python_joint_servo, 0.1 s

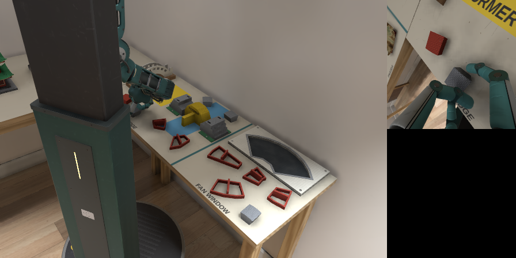R joints 31 -10 64 69 -88 52, 280 88 32, 18 50 -85, -29 -80 -53, 60, tips 0 30 107, 37 21 152, -37 21 152. Torso joints 842. Base. Camera -688 -501 759, 76 25 -60, 35 -93 6
arm.servo_j([0.547, -0.183, 1.112, 1.203, -1.536, 0.906])
arm.gripper.move(0.060)
arm.move_thumb(0.000, 0.030, 0.107)
arm.move_index(0.037, 0.021, 0.152)
arm.move_middle(-0.037, 0.021, 0.152)
torso.move(0.842)
base.move(0.000, 0.000, 0.000)

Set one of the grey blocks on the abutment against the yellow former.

arm.servo_j([0.545, -0.182, 1.108, 1.203, -1.532, 0.903])
arm.move_thumb(0.000, 0.030, 0.106)
arm.move_index(0.037, 0.022, 0.152)
arm.move_middle(-0.037, 0.022, 0.152)
